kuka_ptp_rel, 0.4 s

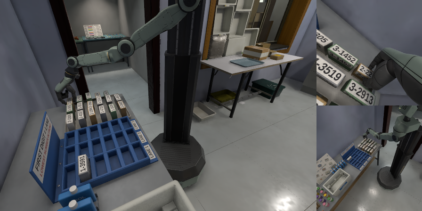R joints 81 51 31 17 -55 -33, 262 -730 71, -6 8 -99, 59 -80 -10, 17, tips 20 31 149, 20 82 150, 8 52 89, -13 48 80. Torso joints 730. Base. Camera 1047 -25 587, -84 -12 -54, -13 99 -1

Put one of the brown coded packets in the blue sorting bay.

PTP_REL {A1 0.01, A2 -1.15, A3 3.51, A4 -0.44, A5 -2.23, A6 0.78}
GRIP(0.4)
SET_thumb({thumb_x 1.0, thumb_y 12.7, thumb_z -3.8})
SET_index({index_x 1.9, index_y -12.1, index_z -3.9})
SET_middle({middle_x 0.0, middle_y -0.1, middle_z -4.2})
SET_ring({ring_x 0.0, ring_y -0.4, ring_z -3.4})
